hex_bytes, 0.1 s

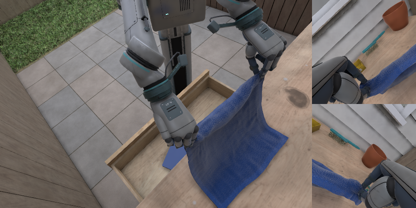R 0 438 183, 5 99 -13, 48 -14 -87, 0, tips 16 45 120, 16 60 122, 7 33 70, -8 29 64, -17 31 56. L 218 433 364, 9 99 -12, -57 15 81, 0, tips 16 -43 120, 19 -58 122, 7 -33 70, -8 -29 64, -17 -31 56. Camera 799, -14 82 56, 99 17 0

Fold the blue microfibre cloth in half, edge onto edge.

7E07D96E2800800800FFF80080080080080080080080080080080080080080080081682A6EB800800800FEA800800800800800800800800800800800800800800800
